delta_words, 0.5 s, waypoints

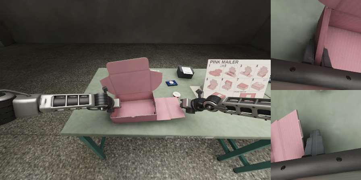R 280 501 376, -37 78 50, 91 42 0, 0. L -126 500 377, 14 86 49, 99 -15 0, 9. Base. Head 0 43. Camera 527, 0 68 73, 100 0 0

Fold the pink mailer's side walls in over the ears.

R left 31 up 50 near 1 tipaway 0 open 1 L right 1 down 4 near 1 tipaway 1 tipleft 2 close 8 B500500500 E500499
